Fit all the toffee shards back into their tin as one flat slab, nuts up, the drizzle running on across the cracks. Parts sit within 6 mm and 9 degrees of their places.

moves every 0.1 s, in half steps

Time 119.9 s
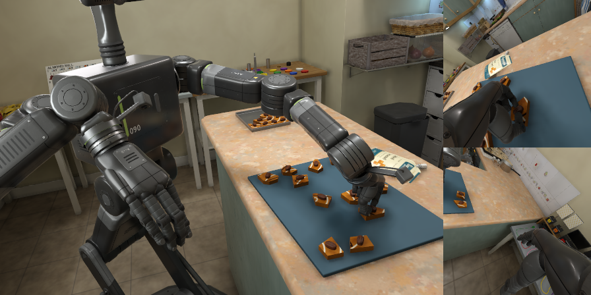C525 R466583362500600500579500439096t515488623i521606624m504606625r487607622l472604602e381570351 L580633422500600500432500427004t517468607i519442608m506456574r490460566l478461560e534570476

Lt500498498i500503498m500500499r500500499l501500499
Lt501495497i501505496m500500497r500500497l501500497
Lt501493497i501507496
L499498504m500500497r500500497l501500497e499492496
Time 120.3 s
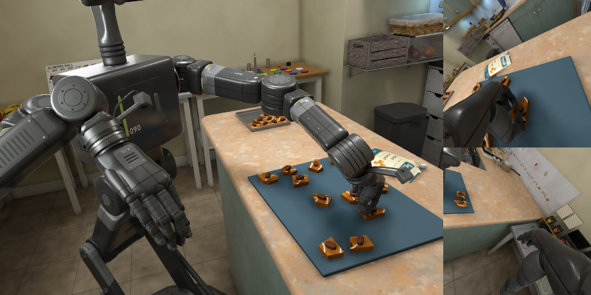C525 R466583362500600500579500439096t515488623i521606624m504606625r487607622l472604602e381570351 L580633422500600500432500427003t518467606i519442608m507456572r490460564l479461557e534570476

L497498508t501493497i502509496m500500497r500500497l501499497
Lt500494497i501508496m500500497
Li501508496m500500497r500500497l500500498
Lm500500497l500500498
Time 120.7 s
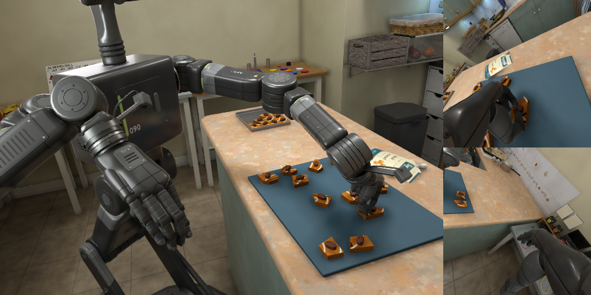C525 R466583362500600500579500439096t515488623i521606624m504606625r487607622l472604602e381570351 L580633422500600500432500427002t518467607i518443608m507456568r490460561l479460554e534568476

Lm500500497r500499497l500500498
L499498502
L499488502m500500497r500499498l500499498
L501476504
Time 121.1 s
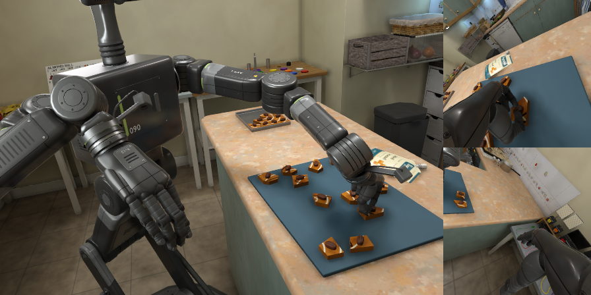C525 R466583362500600500579500439096t515488623i521606624m504606625r487607622l472604602e381570351 L580633422500600500432500427002t518467607i518443609m507456565r490459558l479460552e534568476

L496460528500506500500
L491452559500514500500i502508495m500499499r500499499l500499499
L487458595500524500500i502509495
L481474621500530500500t500493496r499499499l500499500
